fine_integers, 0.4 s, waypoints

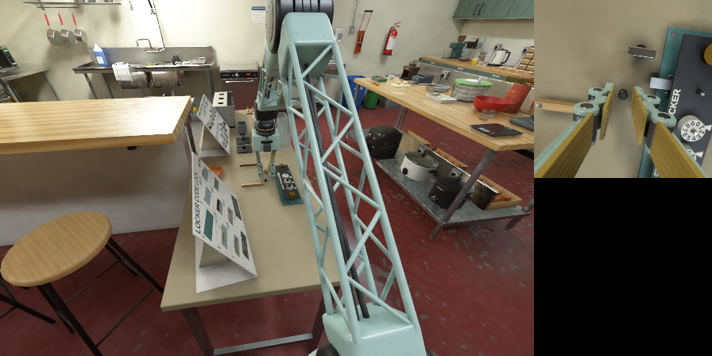R 839 -295 36, 0 0 -100, -38 -92 0, 26. Base. Head -31 36. Camera 55 165 680, 69 -41 -59, -51 -86 0
83881,-29475,3623,30808,-6135,15,2600,0,0,0,-5380,6284

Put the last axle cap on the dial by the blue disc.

83874,-29467,2515,30808,-6133,35,2596,-4,-4,-3,-5383,6286
